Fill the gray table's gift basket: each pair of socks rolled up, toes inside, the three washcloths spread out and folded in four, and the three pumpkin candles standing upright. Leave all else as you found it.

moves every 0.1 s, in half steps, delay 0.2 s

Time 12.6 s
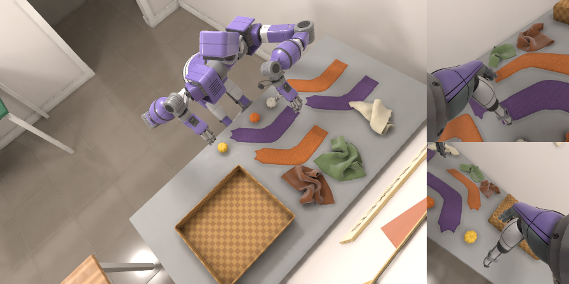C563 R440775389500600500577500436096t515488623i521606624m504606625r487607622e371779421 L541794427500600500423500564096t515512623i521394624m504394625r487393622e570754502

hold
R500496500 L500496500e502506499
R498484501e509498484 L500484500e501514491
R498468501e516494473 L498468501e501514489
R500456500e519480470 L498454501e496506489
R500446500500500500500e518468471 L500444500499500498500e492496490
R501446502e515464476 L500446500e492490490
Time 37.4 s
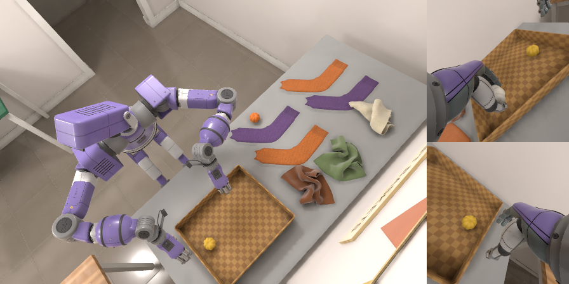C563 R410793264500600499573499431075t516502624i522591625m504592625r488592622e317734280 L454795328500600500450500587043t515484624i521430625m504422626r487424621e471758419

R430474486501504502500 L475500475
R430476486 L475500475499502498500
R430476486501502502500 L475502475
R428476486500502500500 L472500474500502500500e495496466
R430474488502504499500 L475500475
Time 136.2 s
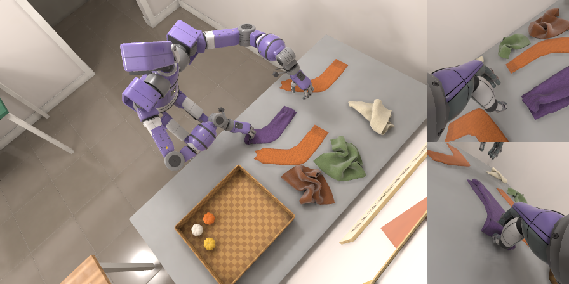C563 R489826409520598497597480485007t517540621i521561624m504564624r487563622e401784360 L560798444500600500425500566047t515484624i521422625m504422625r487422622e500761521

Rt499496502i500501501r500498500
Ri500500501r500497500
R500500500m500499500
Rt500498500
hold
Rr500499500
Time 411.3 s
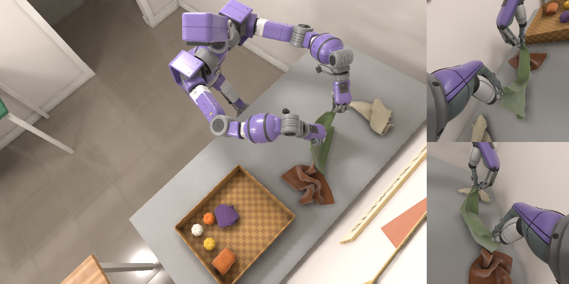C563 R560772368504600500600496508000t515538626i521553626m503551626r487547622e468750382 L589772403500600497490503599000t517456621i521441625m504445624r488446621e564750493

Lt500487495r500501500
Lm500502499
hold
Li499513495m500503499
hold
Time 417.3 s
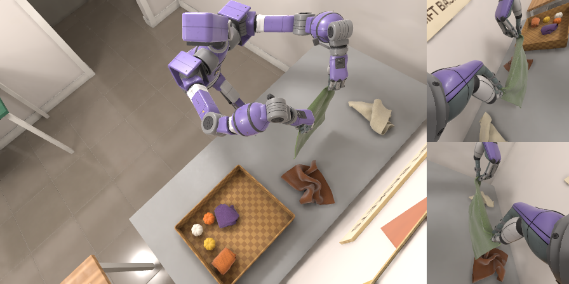C563 R545748372500600500599500517000t515538626i521553626m503551626r487547622e461739379 L583748417500600500500500600000t517455621i522441626m504448623r488448621e567739500

R494532508 L495532510
R491540510 L491542511500502500500
R489548512501500502500 L490548514
R487548513 L490548514
R487548513 L488548515
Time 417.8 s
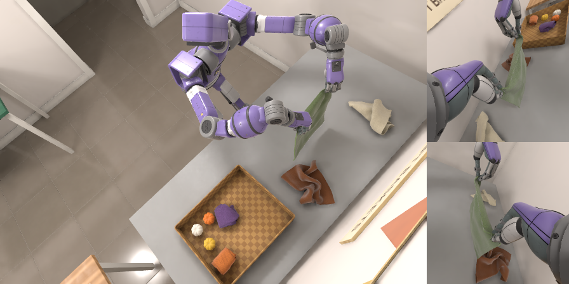C563 R544756374500600499599500517000t515538626i521553626m503551626r487547622e458744377 L581756419500600500500500600000t517455621i522441626m504448623r488448621e568744504

R484546516e470524491 L484546516
R481540519 L481540519
R474536523 L476536523e504520537
R470532525 L473532526
R468534525 L469536527
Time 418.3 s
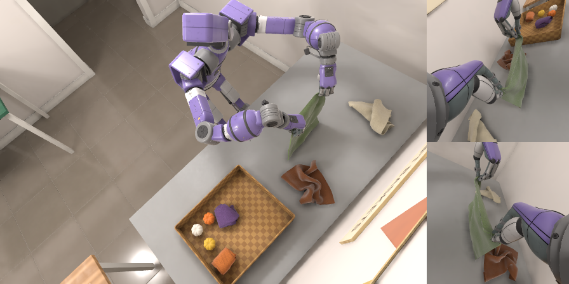C563 R540767379500600500599500517000t515538626i521553626m503551626r487547622e451751375 L577767423500600500500500600000t517455621i522441626m504448623r488448621e570752511

R467538526 L467540528
R465544529 L468542530
R463546529 L466546530
R463548529 L464548531
R463548529 L464548531
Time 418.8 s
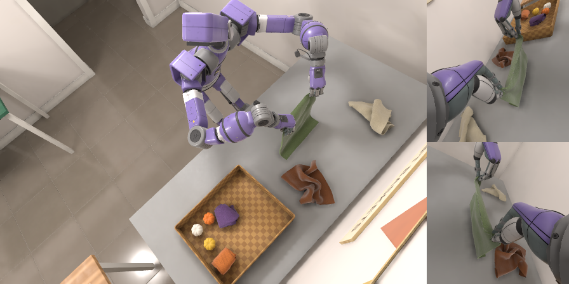C563 R531777386500600499599500517000t515538626i521553626m503551626r487547622e441756374 L569777430501600500500500600000t517455621i522441626m504448623r488448621e570758521

R463548529 L464550531
R462548530 L464548531
R462550530 L464550531
R463548529 L466548530
R463548529 L464550531
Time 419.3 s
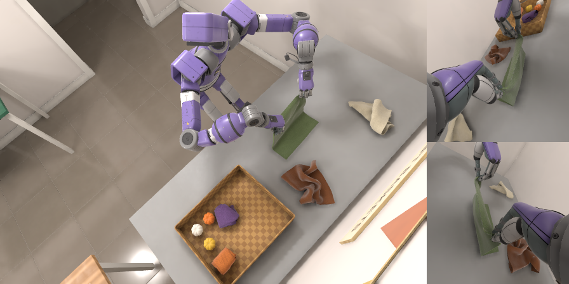C563 R522789393500600499599500517000t515538626i521553626m503551626r487547622e430762374 L559789438500600500500500600000t517455621i522441626m504448623r488448621e568765531

R464548531503498501500 L465548533
R462548532 L464548531
R462548530 L464548531
R463548529500500500500 L464548531
R463548529 L464548531
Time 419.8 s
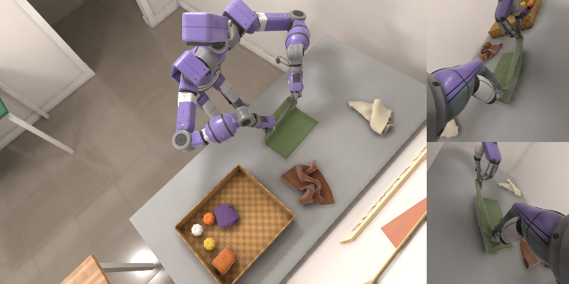C563 R513801401500600500598500518000t515538626i521553626m503551626r487547622e420765376 L550801445500600500500500600000t517455621i522441626m504448623r488448621e565770540

R463548529 L464548531e487508536
R464548531 L464548531
R464546531 L466548530
R465544529 L465546529
R467542526 L469542527
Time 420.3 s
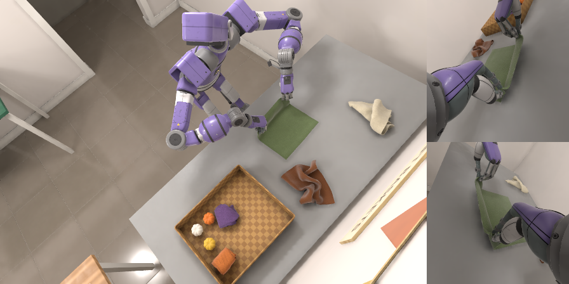C563 R504813409500600500598500518000t515538626i521553626m503551626r487547622e410767379 L541814453500600500500500600000t517455621i522441626m504448623r488448621e562773548

R470538523 L472536524
R475532519 L477530520
R480526515 L480526517
R487518511 L487518513
R492510507 L492512509
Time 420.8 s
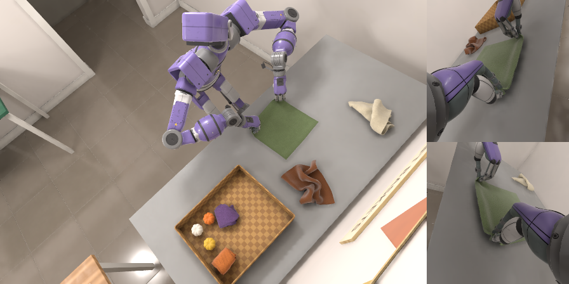C563 R496823415500600500598500518000t515538626i521553626m503551626r487547622e404769381 L534823459500600500500500600000t517455621i522441626m504448623r488448621e558776554

R495506504
L501502502498500501500
L500500500
L500500500500500500500
hold
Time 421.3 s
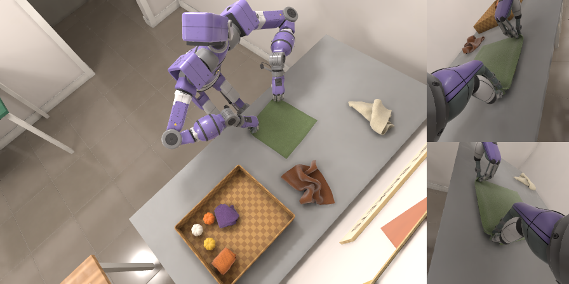C563 R495825416500600500598500518000t515538626i521553626m503551626r487547622e403769382 L533825461500600500500500600000t517455621i522441626m504448623r488448621e557777556

hold
R503492497499504503500 L503494497502496499500
R508484491499508504500e512494492 L508484493504492501500
R514472487498514507500 L516470486509486501500
R519462481499520509500 L523462480511480501500
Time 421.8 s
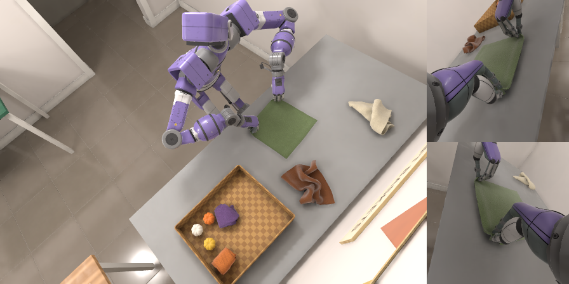C563 R495824416499600500599501516000t515538626i521553626m503551626r487547622e403769382 L533824460500600501498499600000t517455621i522441626m504448623r488448621e557777556

R525456479499524511500 L525458475513474500500
R527456474498528513500 L526454472513472502500
R527456474499528515500 L530454471514472504500
R527456474501528515500 L530456471514472504500
R531458473501528515500 L532460470514470504500
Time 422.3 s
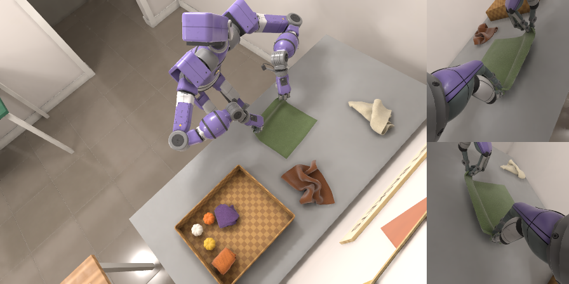C563 R501814410490599501599510496000t515538626i521553626m503551626r487547622e412770379 L539814454497599510478489597000t517455621i522441626m504448623r488448621e561778544

R530462471503530514500 L532462470514470504500e517480437
R530468471503530514500 L534468470514472504500
R530472469503530514500 L533470468513470506500
R532476468505528515500 L533476468513470506500
R532480470504528513500 L534480470513470506500
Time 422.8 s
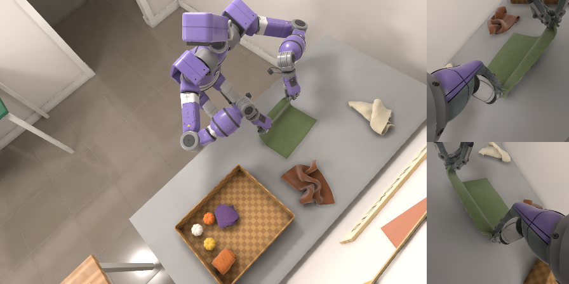C563 R508804404478597507593523470000t514538626i521552626m503551626r487547622e428769376 L547804447489597521455476586000t516455621i522442625m504448623r488448621e565774528

R532488470504530513500 L536488469513472506500
R532496468504530513500 L536496469511470509500t502487495
R531506466506530513500 L536506469510470509500e500482462
R532512468508530510500 L535512467510470509500e504474467
R532520468508528510500e534498506 L536518469510472509500
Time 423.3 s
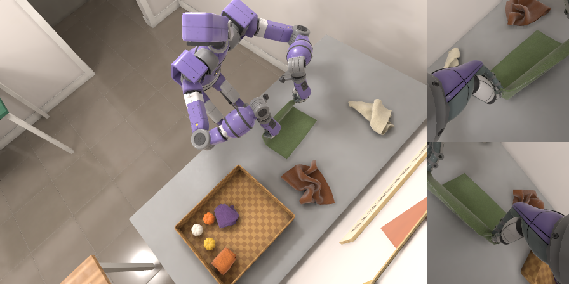C563 R516800396470593520578536449000t514538626i521552626m503551626r487547622e441768377 L555801439474593526436463568000t515455622i522442625m504448623r488448621e566771514

R531526466508528510500 L537526466510472509500t502487494m500501500
R531530466510528509500 L538532468508472510500
R530538469510528509500 L536538469505472509500r500501500
R530542469509528508500 L534540470505472509500i499514495
R528542470508526506500 L534542470505474509500m500501499
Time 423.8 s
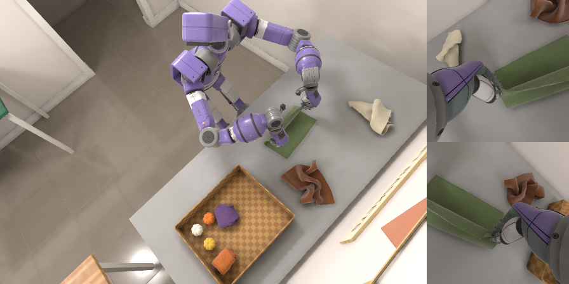C563 R524806388468588536558548435000t513538626i521552626m503551626r487547622e451768379 L564807430458587525426451546000t515454622i522442625m504448623r488448621e565768504

R528544470506522506500 L533544472505478509500i498514495
R526544472506520504500 L531546473503482508500
R525544475505514503500 L528544476501486504500
R522542478503510501500 L523542480501490502500
R516532484 L516534484
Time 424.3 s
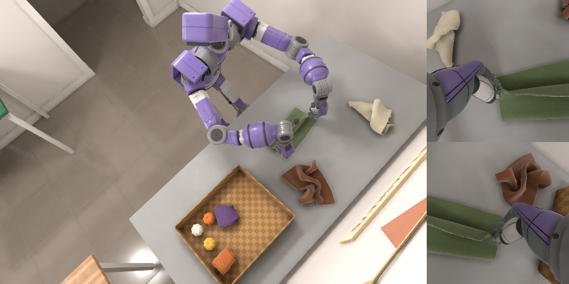C563 R531817381472583549541557428000t513538626i521552626m503551626r487547622e459771382 L572818423447582519423443528000t514454622i521442626m504448623r488449621e561770495

R509522490 L511524490
R505510496
R502504499
L500500500
hold
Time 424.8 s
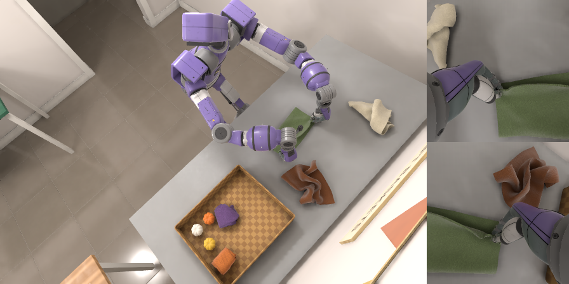C563 R535824378473582550539557428000t513538626i521552626m503551626r487547622e464773385 L575824420446582518422443525000t514454622i521442626m504448623r488449621e558771489

hold
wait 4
R501500497489500493500t504526490i499486494m501493496r500501500 L504500499496500487500t503489495i499513495m500501500r500499500
R501500496477500487500t503517494i499492496m501496497r500502500 L506498498491498473500t502497499i500507497m500497501r500496500
R501498496469500483500t502502498i500506501m501505499r500510500 L506498498489498468500t502508502i500501499m500493502r500492500
R503498495469500483500t502503499i499501499m500501499r500505500e466504488 L506496498489500468500t501511503i500499500r500493500e513504532
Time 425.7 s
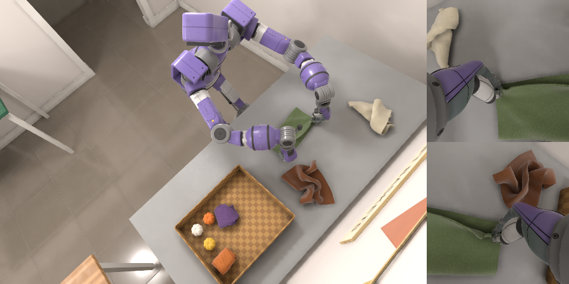C563 R535824377475585546540552425000t513538626i522552626m504551626r487548622e463773385 L576824420451586516419448526000t514454622i521442626m504449623r488449621e558771490

R504500494469500483500t502497499i500505499m500506499r500508500 L506500498489500468500t501515503i500496500m500490502r500492500
R503500495469500483500t501499499i500501498m500503499r500503500 L506498498488500466500t501509501i500497500m500496501r500497500
R503500497469500483500t501493499i500507498m500508500r500508500 L504500499488500466500t500506500i500495500m500495501r500495500
R503500495469500483500t500495500i500503500m500503501r500503500 L506498498488500466500t500501500i500498500m500499500r500498500
R504500494469500483500t500491500i500507501m500507501r500507500 L508500497488500466500t500503500i500495500m500496500r500495500
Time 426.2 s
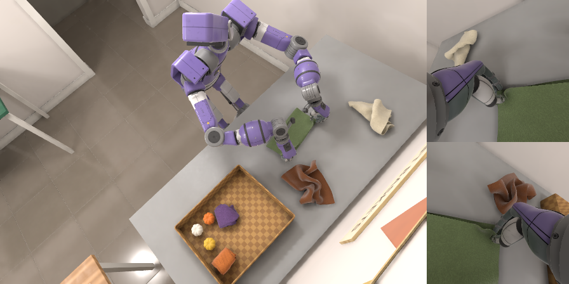C563 R536824375490598519546522414006t515536624i521558625m504558624r487557622e454775382 L579824419479598507407478530016t515469625i521439625m504438625r488439621e561774498

R505500490469500483500t500496500i500504501m500504500 L511500496488500466500t500502500i500498500m500498500r500497500
R509500484469500483500t500495500i500506500m500506500r500507500 L517502494491500467500t500504500i500496500m500496500r500496500
R510496480471500484500t500498500i500502500m500503500r500503500e491502499 L521496493492500469500t500502500i500498500m500498500
R509482482482500489500t500497500i500503500m500503500r500503500 L518482492494500481500t500502500i500497500m500497500r500498500
R506464487m500502500 L513466496t500502500r500498500e508480499
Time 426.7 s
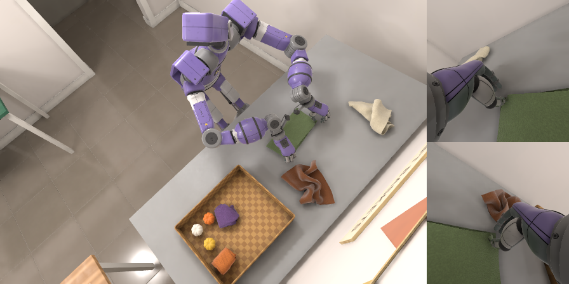C563 R538824371505600491547490412024t515527624i521566625m504566625r487567622e450778382 L583824417509600498405510530025t515473625i521434625m504434625r488433621e561776502

R506454492503500501500 L509454497501500502500e511472496
R504454492505500503500 L508454497501500504500e509474497
R503470495 L504468499501500504500
hold
L500500500
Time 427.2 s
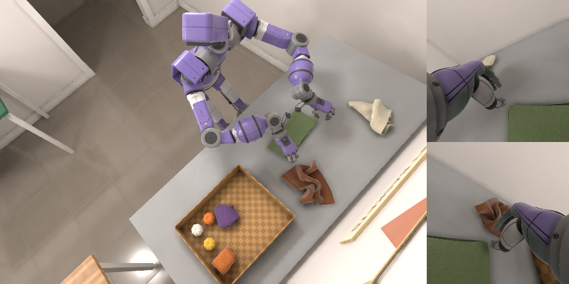C563 R540814368507599488547486413028t515525624i521568625m504569625r487569622e450774381 L586814416513599496406514530029t515475624i521431625m504431625r487431621e563772502

hold
Rt500496501i500503500m500503500r500503500 Lt500502500i500498500m500498500r500498500
R498500501500496500500t500493501i500506500m500506500r500507500 L501498504500502500500t500506500i500494500m500494500r500494500
R497500503500490500500t500494500i500506500 L504496507500506500500i500494500m500494500
R495500504500482500500 L508494512500510500500
R494498506500476500500 L510492516501514502500
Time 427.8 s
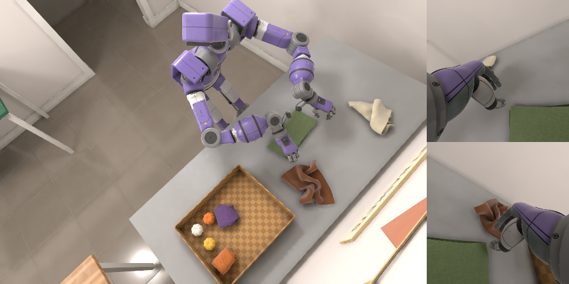C563 R540814368507599488547486413034t515522625i521571625m504572625r487572622e450773380 L586814416512599496406513531033t515477624i521429625m504429625r487428621e563771502

R489498506500468500500 L511488521501518502500
R490498508500464500500 L515486525501520502500
R489498506500462500500 L515486527501520502500
R489498506500462500500 L515488527501522502500
R487498506500462500500 L515488527501522502500
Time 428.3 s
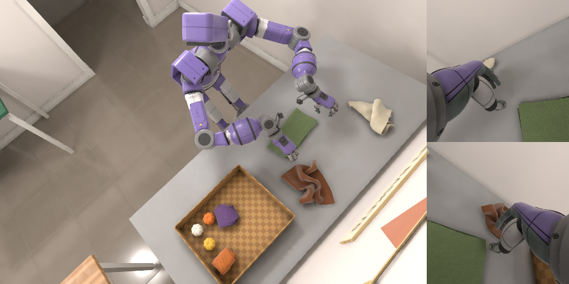C563 R538813370509599490566486426041t515519624i521575625m504575625r487576622e442772378 L589811421511599495410512543041t515481624i521425625m504425625r487425621e566770510

R488498508502462499500e465480491 L515486527501522502500
R490498508502462499500 L515486527501520502500
R489498506500462500500 L515486527501520502500
R489498506501462502500 L515486527501522502500
R489498506500462500500 L515486527501522502500e505478539
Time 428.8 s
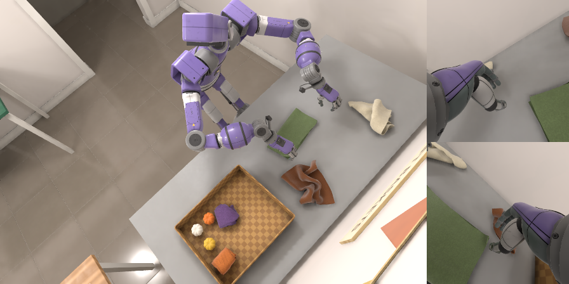C563 R535813372512599494587486453041t515519624i521575625m504575625r487576622e433768376 L592808428509599494420511559041t515481624i521425625m504425625r487425621e568767521

R490500508502462499500 L515488527500522500500
R488502508502462499500 L516488528500522500500
R490504508500462500500 L515490531501524502500
R492506507500462500500 L515490533501526502500
R492508509500462500500 L518492534501526502500
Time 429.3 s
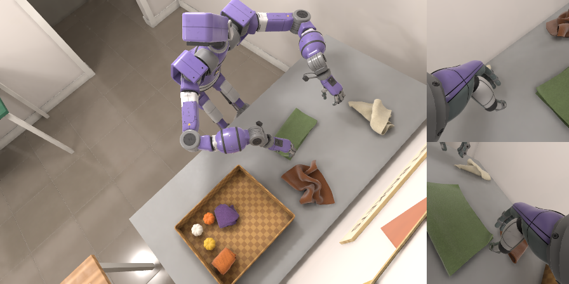C563 R532813374513599498598486486041t515519624i521575625m504575625r487576622e428765375 L596804435507600493434510574041t515481624i521425625m504425625r487425621e569763532

R492510509500462500500 L518492534500526500500
R493512511501462502500 L518492536500528500500
R495512510501462502500 L517494537500528500500
R495512510500460500500 L517494539500528500500
R492512509500462500500 L517494537502528499500
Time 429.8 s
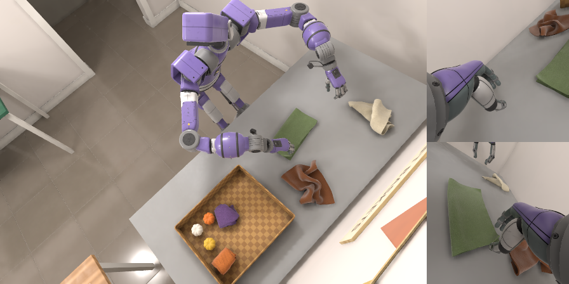C563 R530815376513599503597487519041t515519624i521575625m504575625r487576622e428765375 L600802443504600492453509588041t515481624i521425625m504425625r487425621e568760541

R492510509500462500500e522506501 L518494536502528499500
R492512509500462500500e524506502 L518494536501528502500
R495512510502460499500e528508503 L517494537501530502500
R493512511502462499500 L517492537500528500500
R495510510500466500500 L515494533500526500500
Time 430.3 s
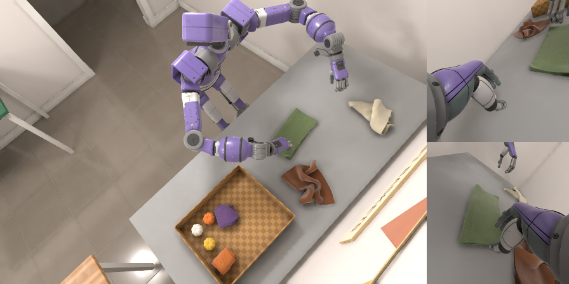C563 R529818379512599507585486551041t515519624i521575625m504575625r487576622e433767376 L605800453502600492477509597041t515481624i521425625m504425625r487425621e567758547

R496508508500470500500 L513492527500522500500
R497506505500478500500 L508496518500516500500
R499504503500488500500 L506498513500510500500
R498502501498494501500
hold
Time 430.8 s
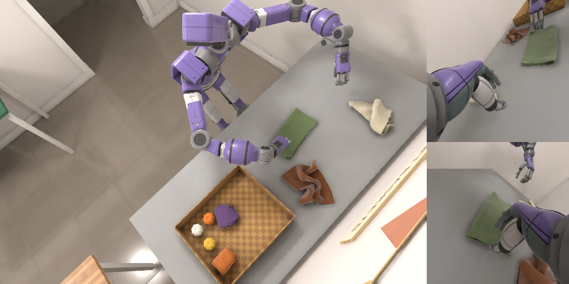C563 R527820381510599511566485574041t515519624i521575625m504575625r487576622e440770377 L608799461500600491498509600041t515481624i521425625m504425625r487425621e566758548

hold
hold
R501512497
R503522495500498500500
R504526494
R504524494t500501500r500498500
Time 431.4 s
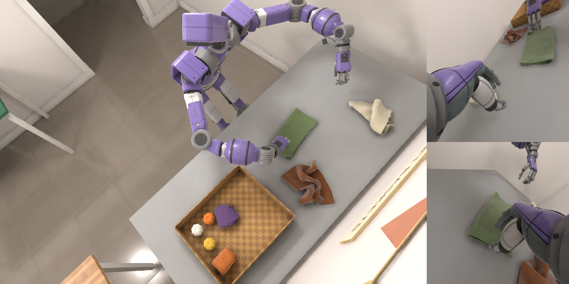C563 R527821381509599510565486575041t515519624i521575625m504575625r487576622e440770377 L609798461500600491500509600041t515481624i521425625m504425625r487425621e566758548

R504520494t500506500i500498500m500498500
R503514497502498499500t500503500m500497500r500497500
R502508499t500502500m500499500r500495500
R502504499504500499500t501508498i500495499m500497499r500494500
Rt500502500i500495500m500496500r500497500
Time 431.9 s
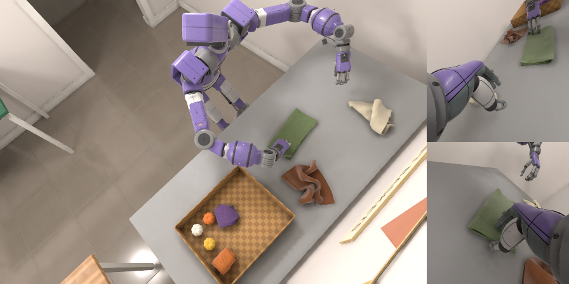C563 R528827380509599511564485576036t515522624i521574625m504573625r487574622e443772378 L609798461500600491500509600041t515481624i521425625m504425625r487425621e566758548

R501502502503500497500t500505500i500497500m500498500r500498500
Rt501511498i499494499m500496499r500498500
R501502502503500497500t501520494i499489497m500493498r500496500
R503502501503500497500i500489497r500496500
R500502500505500496500t501511496i500492498m500494499r500496500
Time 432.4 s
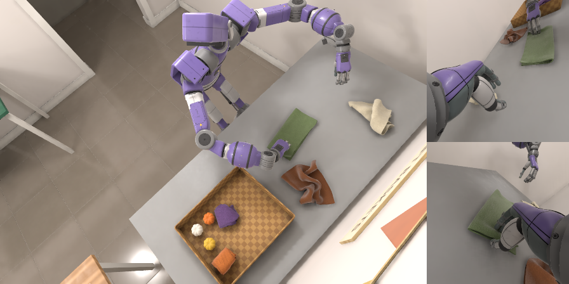C563 R529827380511598514563482576024t516529623i521569625m504569625r487568622e443773379 L609798461500600491500509600041t515481624i521425625m504425625r487425621e566758548

R500502500505500496500i500495499r500497500
R500502500505500496500t500506499m500497500r500497500
R500502500505500496500i500494499m500496500
R500502500505500496500t500507498i500493499m500496499r500497500
R500502500505500496500t500508497i500492498m500495499r500497500
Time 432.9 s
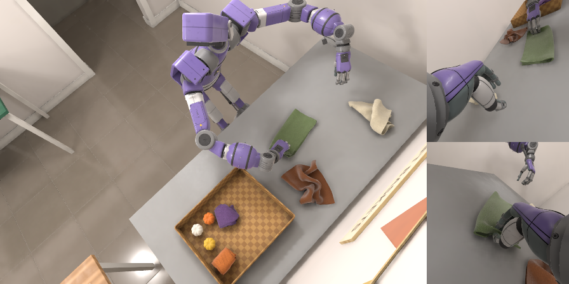C563 R529827381514597518562477575004t517542620i521561623m504562624r487562622e443775379 L609798461500600491500509600041t515481624i521425625m504425625r487425621e566758548

R500502500505500496500i500492498
R500504500505500496500t500509497i499492498r500498499
R503502501505500496500i499491498m501496499r500498499
R502502499503500497500t500510496m501495498r500498500
Rt500511496i500490496r500498500
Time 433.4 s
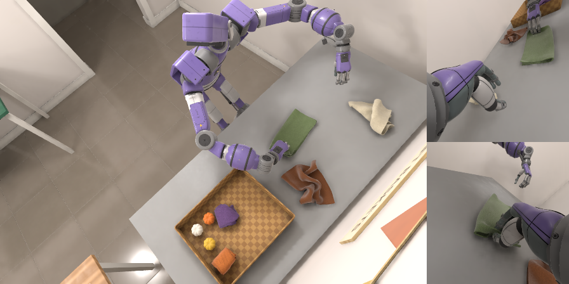C563 R529827381518596522562472574002t517543621i521560624m504560624r487559622e443776380 L609798461500600491500509600041t515481624i521425625m504425625r487425621e566758548

Rm500495499r500498500
Ri500490497
Rm500495498
Rm500495498r500498500
Rt500512495i499489496
Rm500495498
R501502502
R501496504497502503500
R504488507492502507500
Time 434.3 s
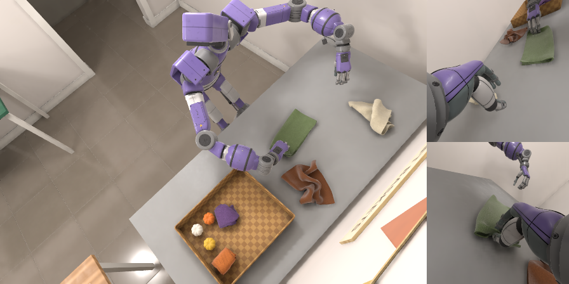C563 R529827381519595524561469573001t517543621i521559625m504559625r487556622e443777380 L609798461500600491500509600041t515481624i521425625m504425625r487425621e566758548

R513474514485500511500
R520462521482500515500m500495498e511462488
R522456526479500518500e517456488
R522458526479500518500e525458492
R525456530480500517500t501513495r500499500
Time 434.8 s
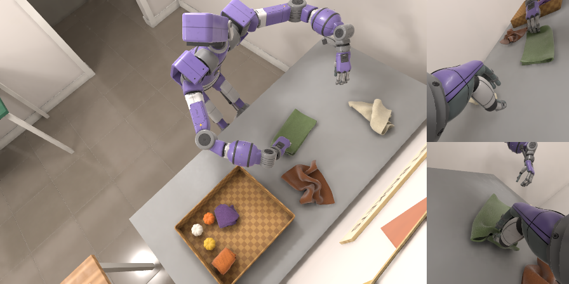C563 R531823383512598515563481575001t516543621i521559625m504558624r487555622e444772378 L609798461500600491500509600041t515481624i521425625m504425625r487425621e566758548

R527458529480500515500
R527460531480500515500
R529464535482500517500i500489496m501495498
R531466536482500517500
R532470538482500515500
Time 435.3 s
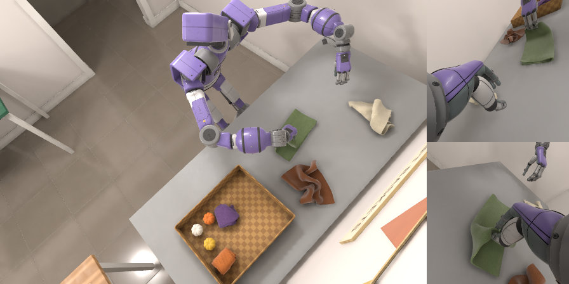C563 R537812390497600496565505576001t516542622i521559625m504557624r487554622e452762377 L609799461500600491500509600041t515481624i521425625m504425625r487425621e566758548

R532474540482500515500
R533480542480500515500e563466525
R536490543480500517500e566468533
R537500542482500515500
R535510541484500514500t500514494
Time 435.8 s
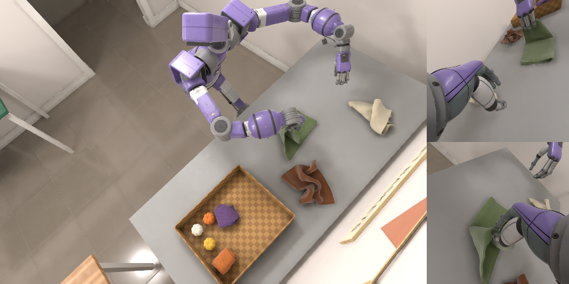C563 R545805399483597480562526574001t517542622i522559625m504557624r487554622e467754382 L609799461500600491500509600041t515481624i521425625m504425625r487425621e566758548

R532518540484500514500
R532526540483500512500
R532530538487498511500
R530534534489498510500
R528534533488500508500
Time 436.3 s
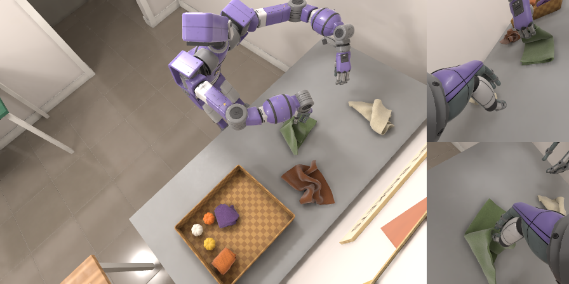C563 R553807410471589466558545568001t517542622i522558625m504557624r487554622e484751393 L609799461500600491500509600041t515481624i521425625m504425625r487425621e566758548

R526538533490500508500
R525538532491500505500
R524540528493500504500
R521536525
R515530518
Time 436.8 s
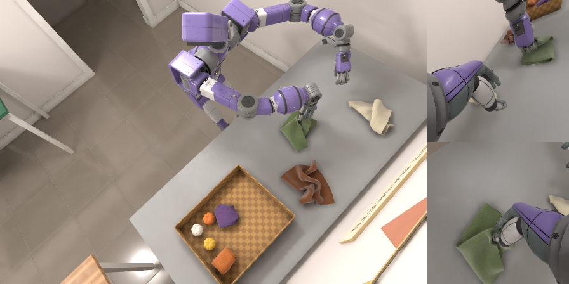C563 R560817418464583458553556564001t517542622i522558624m504557624r487554622e495755407 L609798461500600491500509600041t515481624i521425625m504425625r487425621e566758548

R510520511
R504510505
hold
R500500500
hold
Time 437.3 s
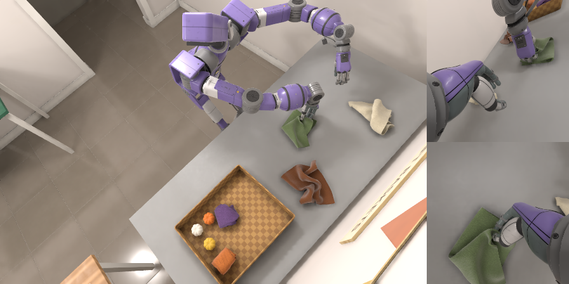C563 R563823422463582456553557563001t517542622i522558624m504556624r487554622e499758415 L609798461500600491500509600041t515481624i521425625m504425625r487425621e566758548

hold
R503500503506500494500t500513495i499490497
R504500505514500487500e483502468
R504500505520498485500t500508497i499493498m500498499r500501500
R504500505520498485500t499498500i499499499m500502500r500505500
R504500507518500485500t498491502i500503500m500505501r500508500
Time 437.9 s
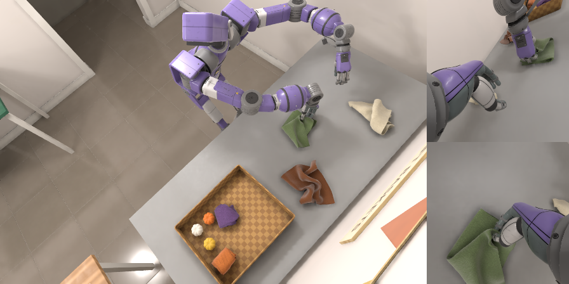C563 R564823423467585460555552565001t517542622i521558625m504556624r487554622e498759412 L609799461500600491500509600041t515481624i521425625m504425625r487425621e566758548

R504500505516500486500t498491502r500506500
R503500503516500486500t499489502i500506501m500506501r500506500
R503500501516500486500t500495500i500503500m500503500r500503500
R503500503515500489500t500495500i500505500m500505500r500505500
R501500504515500489500t500499500i500502500m500501500r500502500
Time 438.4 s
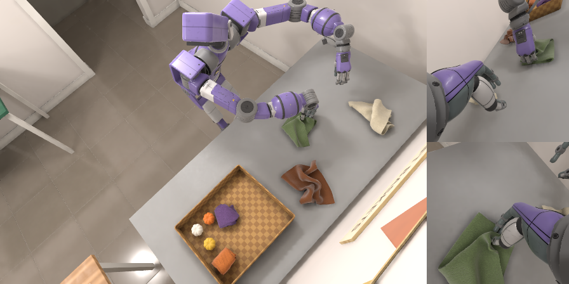C563 R566824425479594474560533572015t515532624i521562625m504562625r487562622e492762404 L609799461500600491500509600041t515481624i521425625m504425625r487425621e566758548

R503500503515500489500t500495500i500505500m500505500r500505500
R503498503514500487500t500498500i500502500m500502500r500502500
R501500504515500489500t500494500i500506500m500506500r500506500
R501500502513500489500e482508485
R501502502508500493500
